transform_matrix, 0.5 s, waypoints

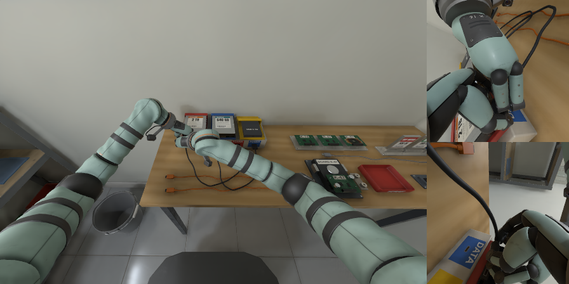R 560 114 900, 75 -1 -67, 0 100 0, 0, tips 16 32 89, 16 47 90, 5 36 62. L 573 113 896, 22 -1 -98, 0 100 -1, 11, tips 15 -22 91, 15 -55 91, 5 -38 53. Base. Head 0 40. Camera 150 1 1350, 67 0 -74, 0 -100 0
right matrix: -0.667 0.005 0.745 0.560 0.001 1.000 -0.006 0.114 -0.745 -0.003 -0.667 0.900; gripper: 0.000; thumb: 0.016 0.032 0.089; index: 0.016 0.047 0.090; middle: 0.005 0.036 0.062
left matrix: -0.975 0.003 0.221 0.573 0.001 1.000 -0.009 0.113 -0.221 -0.009 -0.975 0.896; gripper: 0.011; thumb: 0.015 -0.022 0.091; index: 0.015 -0.055 0.091; middle: 0.005 -0.038 0.053
base: 0.000 0.000 0.000
head: -0.001 0.691

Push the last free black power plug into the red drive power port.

right matrix: -0.666 0.000 0.746 0.574 0.003 1.000 0.002 0.110 -0.746 0.003 -0.666 0.898; gripper: 0.003; thumb: 0.013 0.028 0.092; index: 0.014 0.051 0.093
left matrix: -0.976 0.012 0.219 0.579 0.010 1.000 -0.011 0.111 -0.219 -0.008 -0.976 0.894; gripper: 0.000; thumb: 0.014 -0.028 0.089; index: 0.016 -0.049 0.088
